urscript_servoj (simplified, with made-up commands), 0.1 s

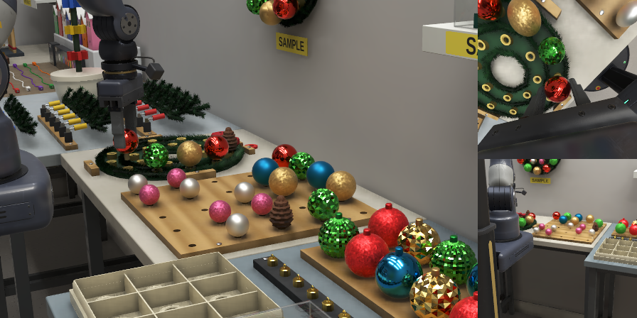R joints -24 28 116 0 37 62, 351 133 62, 0 0 -100, -62 -79 0, 49. Torso joints 474. Base. Camera -32 -1342 423, 37 89 -26, 92 -40 -4
servoj([-0.4259, 0.4841, 2.0189, 0.0017, 0.6378, 1.0888])
rq_move(142)
set_torso([0.474])
set_base([0.000, 0.000, 0.0000])

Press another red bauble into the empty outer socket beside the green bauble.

servoj([-0.4256, 0.5343, 2.0276, 0.0018, 0.5776, 1.0882])
rq_move(149)
